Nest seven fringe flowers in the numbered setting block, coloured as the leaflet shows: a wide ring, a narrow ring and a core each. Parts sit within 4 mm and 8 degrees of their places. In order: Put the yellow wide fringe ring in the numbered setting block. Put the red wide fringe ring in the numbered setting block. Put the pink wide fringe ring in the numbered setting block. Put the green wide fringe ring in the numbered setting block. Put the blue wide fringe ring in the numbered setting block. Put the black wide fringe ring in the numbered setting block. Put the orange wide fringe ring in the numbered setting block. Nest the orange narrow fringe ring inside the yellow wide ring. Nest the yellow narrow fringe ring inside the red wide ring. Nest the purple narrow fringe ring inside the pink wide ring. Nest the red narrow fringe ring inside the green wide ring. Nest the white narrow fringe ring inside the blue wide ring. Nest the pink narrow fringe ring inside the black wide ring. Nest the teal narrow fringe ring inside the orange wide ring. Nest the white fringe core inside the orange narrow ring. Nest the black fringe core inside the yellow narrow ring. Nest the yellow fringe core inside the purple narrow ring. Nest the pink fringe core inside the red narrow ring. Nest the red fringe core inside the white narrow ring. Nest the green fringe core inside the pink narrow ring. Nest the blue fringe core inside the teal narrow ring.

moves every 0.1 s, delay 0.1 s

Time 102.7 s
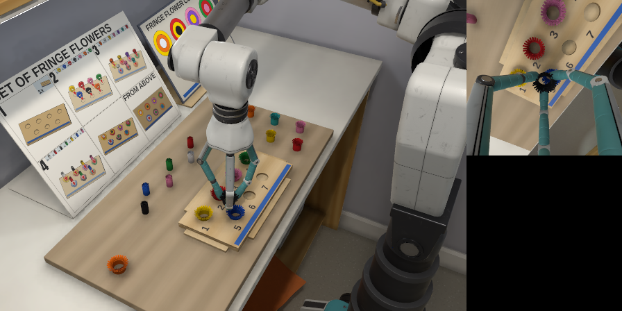C541 R505673412499600499588501453021t500484699i515508699m485508700e530587494

R528510529
R516509516
hold
R503501501501500499500
hold
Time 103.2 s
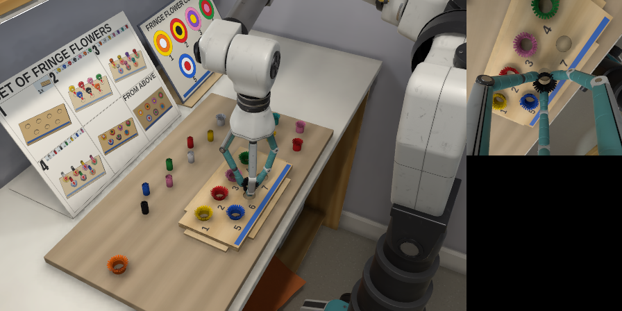C541 R513676422499600499588500453021t500484699i515509700m485508700e539587506

hold
R500499499
R500502499
R500507499
R500510499
R501511499t500502500i493498498m508498498
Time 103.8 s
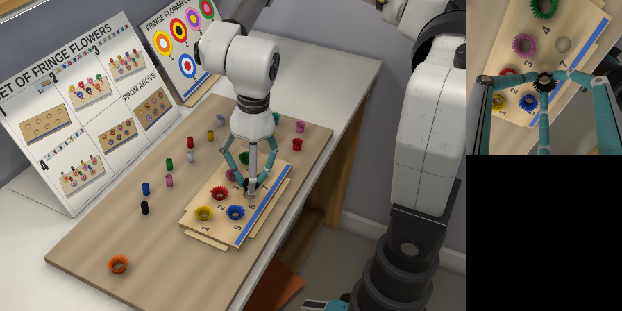C541 R514677422500600500588500453021t500484699i515509700m485508700e538587506

R501510499
R501507499
R500505499
hold
hold
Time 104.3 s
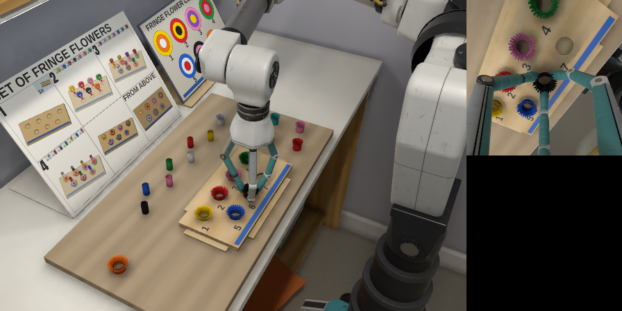C541 R514681422500600500588500453021t500484699i515509700m485509700e538590505

hold
Rt500501500i496499499m504499499
Rt500499500i499500500m500499500
Ri501501500m499501500
Rt500498500i502501500m499501500
Rt500498500i502501500m498502500
